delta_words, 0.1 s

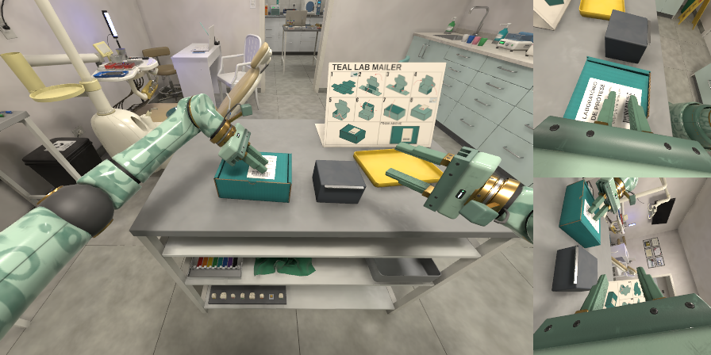R 264 245 310, -61 10 78, -7 -99 8, 51. L -12 349 425, 71 70 -6, -9 0 -100, 23. Base. Head 0 43. Camera 1293, 0 68 73, 100 0 0

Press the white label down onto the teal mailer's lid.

R away 1 tipaway 0 L down 7 tipnear 1 tipleft 1 open 1 B500500500
